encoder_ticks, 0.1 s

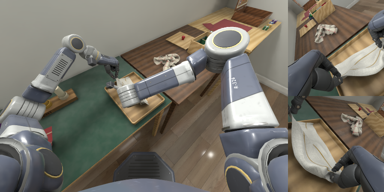R joints -2 99 -112 101 62 -87 135, 432 35 57, 5 10 -99, 90 -43 1, 0, tips 14 37 125, 17 52 126, 6 45 62, -10 43 56, -22 42 51. L joints 44 71 -65 79 87 -79 -27, 547 162 118, -9 -6 -99, -54 84 0, 0, tips 16 -37 125, 17 -50 125, 6 -45 63, -10 -43 56, -22 -42 51. Torso joints 464. Base. Head 0 55. Camera 106 1 555, 57 0 -82, 0 -100 0
2026,3177,776,3195,2756,1057,3587,0,14,37,125,17,52,126,6,45,62,-10,43,56,-22,42,51,2546,2850,1313,2946,3042,1145,1739,0,16,-37,125,17,-50,125,6,-45,63,-10,-43,56,-22,-42,51,464,0,0,2048,2048,2673

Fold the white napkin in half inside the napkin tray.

2013,3191,809,3187,2797,1006,3610,0,18,59,116,21,29,115,6,45,62,-10,43,55,-21,41,52,2561,2858,1320,2960,3047,1132,1748,0,17,-61,116,21,-29,116,6,-45,63,-10,-44,55,-22,-42,51,464,0,0,2048,2048,2673
